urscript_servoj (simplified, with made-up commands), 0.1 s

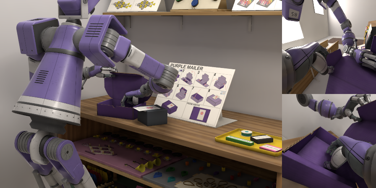R joints 76 33 -77 78 117 -49 -75, 471 -7 24, -3 30 -95, -4 95 30, 30, tips 15 24 124, 24 70 125, 7 70 125, -10 40 66. L joints 30 18 3 100 115 -68 -120, 487 93 214, 68 -70 -22, 40 61 -68, 27, tips 16 -28 123, 23 -73 125, 6 -67 124, -10 -40 63. Torso joints 466. Base. Camera -1251 -1174 524, 83 52 -19, 53 -85 0
right: servoj([1.3235, 0.5784, -1.3431, 1.3565, 2.0359, -0.8580, -1.3105])
right: rq_move(174)
right: set_thumb([0.015, 0.024, 0.124])
right: set_index([0.024, 0.070, 0.125])
right: set_middle([0.007, 0.070, 0.125])
right: set_ring([-0.010, 0.040, 0.066])
left: servoj([0.5312, 0.3124, 0.0550, 1.7525, 2.0134, -1.1944, -2.0866])
left: rq_move(184)
left: set_thumb([0.016, -0.028, 0.123])
left: set_index([0.023, -0.073, 0.125])
left: set_middle([0.006, -0.067, 0.124])
left: set_ring([-0.010, -0.040, 0.063])
set_torso([0.466])
set_base([0.000, 0.000, 0.0000])

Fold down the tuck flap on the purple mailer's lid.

right: servoj([1.3054, 0.5652, -1.3343, 1.3224, 2.0473, -0.8637, -1.3518])
right: rq_move(141)
right: set_thumb([0.007, 0.012, 0.125])
right: set_ring([-0.010, 0.040, 0.065])
left: servoj([0.5225, 0.2945, 0.0531, 1.6876, 2.0172, -1.2337, -2.1675])
left: rq_move(186)
left: set_thumb([0.015, -0.026, 0.124])
left: set_index([0.023, -0.069, 0.125])
left: set_middle([0.006, -0.069, 0.125])
set_base([0.000, 0.000, 0.0003])
